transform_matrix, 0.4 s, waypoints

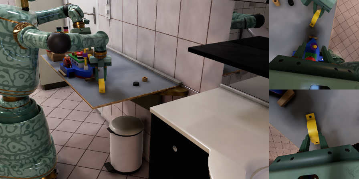R 458 -355 831, 0 -1 -100, 97 -23 0, 29. L 423 -157 946, 7 -47 -88, -99 -15 0, 53. Base. Camera 100 -1590 1331, 38 83 -40, 91 -40 2
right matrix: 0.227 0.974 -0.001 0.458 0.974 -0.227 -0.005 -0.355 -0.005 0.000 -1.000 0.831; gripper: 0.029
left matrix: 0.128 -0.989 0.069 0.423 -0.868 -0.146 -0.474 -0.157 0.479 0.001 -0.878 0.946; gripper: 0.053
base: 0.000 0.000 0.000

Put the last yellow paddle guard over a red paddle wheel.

right matrix: 0.133 0.991 0.001 0.411 0.991 -0.133 -0.011 -0.288 -0.011 0.003 -1.000 0.956; gripper: 0.025
left matrix: 0.129 -0.989 0.070 0.438 -0.868 -0.147 -0.475 -0.006 0.480 0.000 -0.877 0.995
